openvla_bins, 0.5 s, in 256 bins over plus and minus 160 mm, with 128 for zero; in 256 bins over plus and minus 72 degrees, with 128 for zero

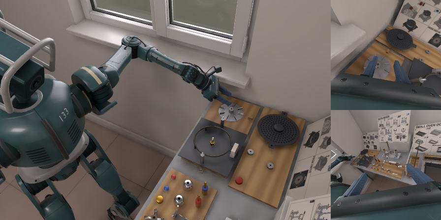R -401 214 564, 91 22 36, 4 80 -60, 110. L 273 -51 1210, 82 46 34, -14 74 -66, 46. Base. Camera 994, -6 -67 -74

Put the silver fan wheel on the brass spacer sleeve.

128 128 128 128 128 128 255 136 138 160 128 128 128 106 128 128 128
